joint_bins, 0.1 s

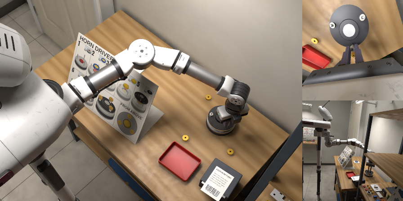R joints 6 101 112 67 72 75 -131, 751 -384 902, 1 1 -100, 89 -46 1, 13. Torso joints 675. Base. Camera 62 -655 2195, 36 37 -85, 70 -72 -1

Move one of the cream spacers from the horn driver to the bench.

127 130 127 134 128 128 130 22 128 128 128 128
